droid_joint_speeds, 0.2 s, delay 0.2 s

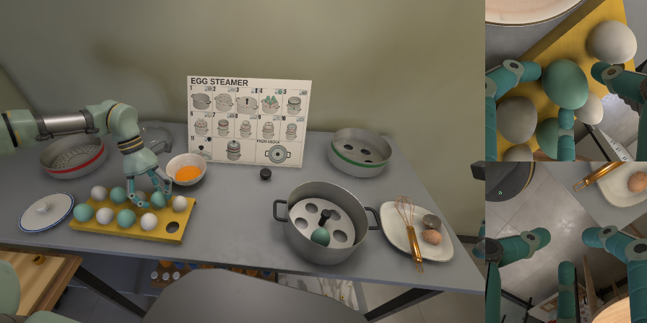R joints 134 70 -121 127 -108 111 -97, 351 -347 218, 0 0 -100, 41 -91 0, 36, tips 0 -26 146, 22 13 147, -22 13 147. L joints 96 65 -113 95 -91 92 -92, 409 352 57, -27 -34 -90, 11 -94 32, 55, tips 0 35 146, 31 -18 147, -31 -18 147. Torso joints 375. Base. Head 14 44. Camera 105 20 564, 70 17 -70, 24 -97 0

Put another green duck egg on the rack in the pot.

[0.00, 0.00, 0.00, 0.00, 0.00, 0.00, 0.00, 0.75, 0.000, 0.000, 0.000, 0.000, 0.000, 0.000, 0.000, 0.000, 0.000, 0.00, 0.00, 0.00, 0.00, 0.00, 0.00, 0.00, 0.71, 0.000, -0.017, 0.000, -0.014, 0.009, 0.000, 0.014, 0.009, 0.000, 0.000, 0.000, 0.000, 0.00, 0.00, 0.00]
